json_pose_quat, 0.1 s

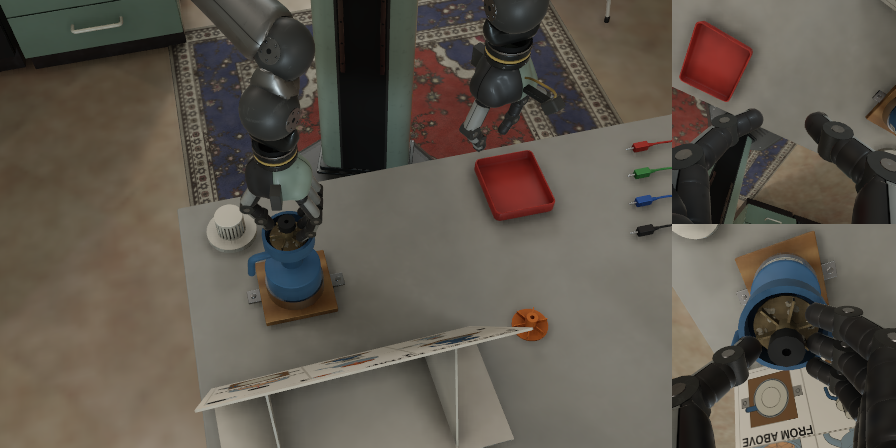R 612 -41 191, 0 0 -100, -12 99 0, 33, tips 0 -26 145, 23 24 147, 0 25 147, -23 24 147. L 487 252 277, 0 0 -100, 71 -70 0, 30, tips 0 25 145, 23 -102 129, 0 -23 147, -23 -102 129. Base. Camera 1291 155 1135, -58 -10 -81, -13 99 -3
{"right": {"position": [0.612, -0.041, 0.191], "rotation": [0.000, -0.058, 0.998, -0.001], "gripper": 0.033, "thumb": [0.000, -0.026, 0.145], "index": [0.023, 0.024, 0.147], "middle": [0.000, 0.025, 0.147], "ring": [-0.023, 0.024, 0.147]}, "left": {"position": [0.487, 0.252, 0.277], "rotation": [0.000, 0.923, 0.385, 0.002], "gripper": 0.030, "thumb": [0.000, 0.025, 0.145], "index": [0.023, -0.102, 0.129], "middle": [0.000, -0.023, 0.147], "ring": [-0.023, -0.102, 0.129]}, "base": [0.000, 0.000, 0.000]}

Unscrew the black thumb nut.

{"right": {"position": [0.612, -0.041, 0.192], "rotation": [0.004, 0.178, 0.984, -0.002], "thumb": [0.000, -0.027, 0.145], "index": [0.023, 0.024, 0.146], "middle": [0.000, 0.025, 0.146], "ring": [-0.023, 0.023, 0.146]}, "left": {"position": [0.487, 0.251, 0.277], "gripper": 0.031, "middle": [0.000, -0.024, 0.147]}}
